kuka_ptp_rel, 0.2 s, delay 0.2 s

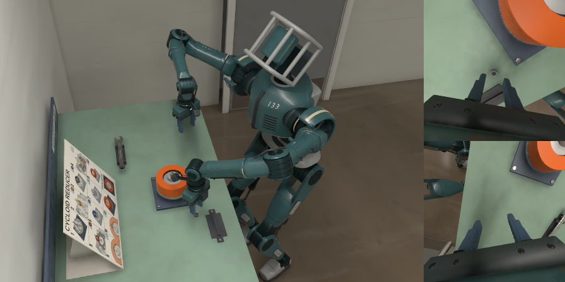R joints 118 52 -107 124 -73 85 -31, 358 -187 161, 0 0 -100, 98 18 0, 54. L joints 108 23 -124 87 -70 66 -14, 502 123 50, -1 1 -100, -94 -35 1, 36. Torso joints 371. Base. Camera 1072 1039 1408, -41 -60 -68, -84 55 3

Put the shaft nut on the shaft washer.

L: PTP_REL {A1 -1.39, A2 -0.31, A3 -0.43, A4 -0.53, A5 -0.88, A6 -1.10, A7 0.13}
